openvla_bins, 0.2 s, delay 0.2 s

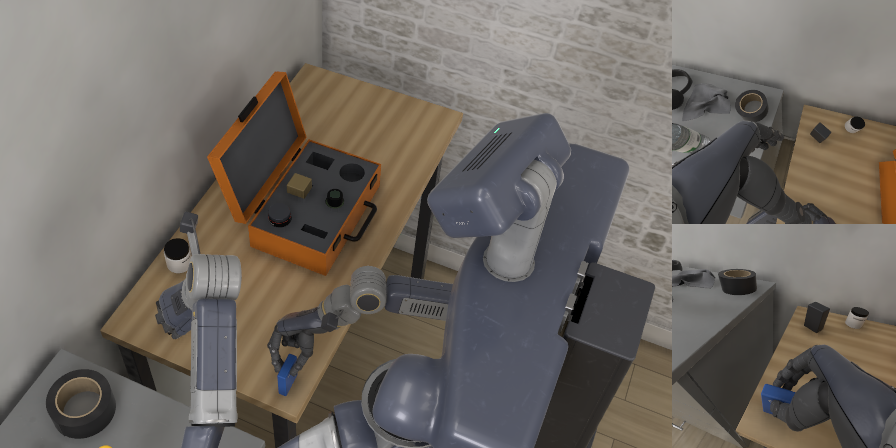R -97 275 1637, -23 91 35, -91 -33 27, 13, tips 15 30 124, 24 58 126, 7 59 126, -10 40 60, -21 40 54. L -226 128 1430, 27 12 96, 91 -36 -21, 96, tips 15 12 123, 21 -106 124, 4 -106 125, -13 -107 122, -28 -104 102. Base. Camera 2324, 1 -64 -77

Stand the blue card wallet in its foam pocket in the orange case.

129 123 126 128 130 132 1 128 128 128 128 128 128 128 128 128 128 129 127 128 128 127 128 128 128 128 128 128 255 128 128 128 128 128 128 128 128 128 128 128 128 128 128 128 128 128 128
